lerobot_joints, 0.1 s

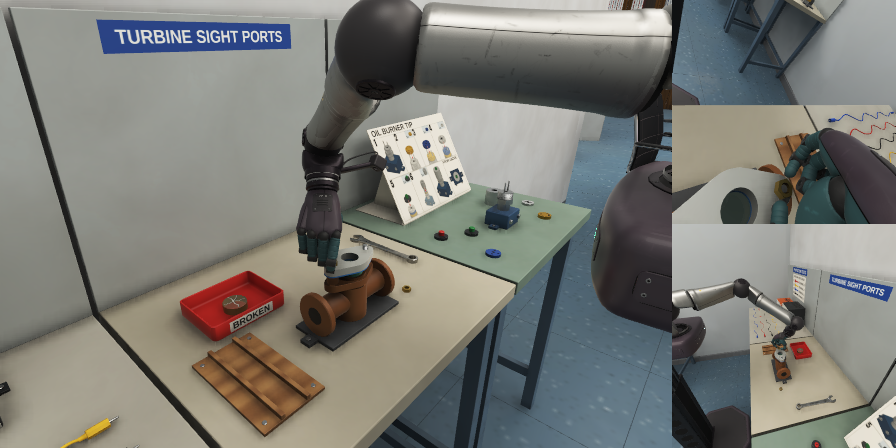R joints -25 86 -59 68 -98 -99 13, 547 42 132, 1 0 -100, -62 79 -1, 15, tips 17 26 107, 17 67 108, 7 44 74, -10 41 66, -21 39 60. Torso joints 917. Base. Camera 121 543 505, 58 -71 -40, -78 -63 -1
{"j1.pos": -25.4, "j2.pos": 85.6, "j3.pos": -58.6, "j4.pos": 67.9, "j5.pos": -98.1, "j6.pos": -98.7, "j7.pos": 13.3, "grip.pos": 15, "thumb_x.pos": 16.8, "thumb_y.pos": 25.9, "thumb_z.pos": 106.8, "index_x.pos": 17.4, "index_y.pos": 67.4, "index_z.pos": 108.1, "middle_x.pos": 6.6, "middle_y.pos": 44.0, "middle_z.pos": 74.1, "ring_x.pos": -9.7, "ring_y.pos": 40.7, "ring_z.pos": 65.6, "little_x.pos": -21.4, "little_y.pos": 39.0, "little_z.pos": 59.6, "t1.pos": 917.2, "forward.pos": 0.0, "left.pos": 0.0, "turn_left.pos": 0.0}

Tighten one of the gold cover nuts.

{"j1.pos": -28.8, "j2.pos": 88.9, "j3.pos": -62.2, "j4.pos": 59.1, "j5.pos": -111.8, "j6.pos": -103.2, "j7.pos": -9.3, "grip.pos": 8, "thumb_x.pos": 17.8, "thumb_y.pos": 30.9, "thumb_z.pos": 106.8, "index_x.pos": 18.4, "index_y.pos": 62.4, "index_z.pos": 108.1, "middle_x.pos": 6.6, "middle_y.pos": 44.0, "middle_z.pos": 74.2, "ring_x.pos": -9.8, "ring_y.pos": 40.7, "ring_z.pos": 65.6, "little_x.pos": -20.7, "little_y.pos": 39.1, "little_z.pos": 59.0, "t1.pos": 916.8, "forward.pos": 0.1, "left.pos": 0.0, "turn_left.pos": 0.0}
